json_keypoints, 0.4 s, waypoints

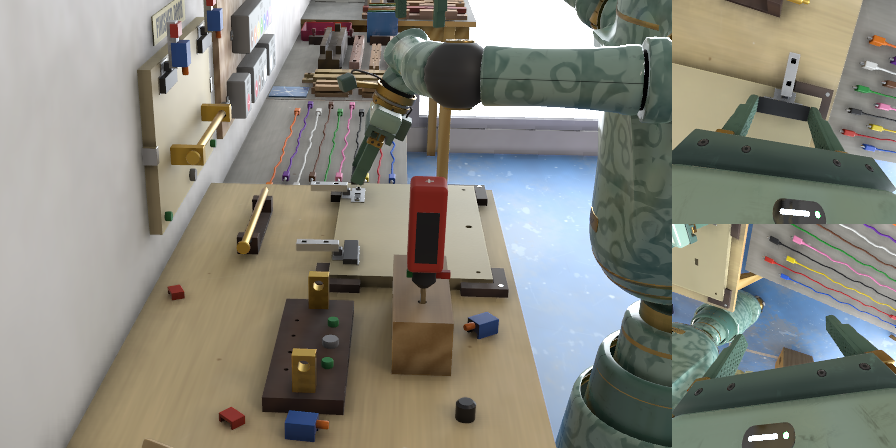R 438 -344 281, -1 1 -100, 57 -82 -1, 110. L 535 -90 67, 40 1 -92, 2 -100 0, 69. Base. Camera 473 1430 593, 6 -92 -38, -100 -7 0
{"right": {"points": [439.0, -345.2, 400.5, 401.3, -291.0, 281.1, 475.2, -397.9, 279.9]}, "left": {"points": [487.3, -91.6, 177.2, 535.8, -135.0, 67.0, 534.2, -45.9, 67.2]}, "base": [0.0, 0.0, 0.000]}

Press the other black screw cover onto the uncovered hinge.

{"right": {"points": [439.0, -345.0, 400.5, 401.2, -290.8, 281.1, 475.2, -397.7, 280.0]}, "left": {"points": [486.2, -92.6, 160.9, 535.6, -133.0, 51.1, 534.1, -49.7, 51.4]}, "base": [0.0, -0.1, 0.000]}
